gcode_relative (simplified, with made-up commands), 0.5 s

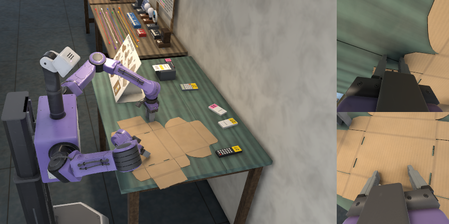R 425 9 21, 53 38 -76, 59 -81 0, 80. L 522 282 13, -1 3 -100, 26 -97 -4, 35. Base. Camera 176 -1279 1229, 23 78 -59, 97 -23 7

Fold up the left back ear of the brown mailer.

T1 G91 G1 X0.0 Y0.0 Z0.0 A0.0 B0.0 C0.0 S80.0
T2 G91 G1 X3.5 Y-12.5 Z37.3 A0.0 B0.0 C0.0 S35.9
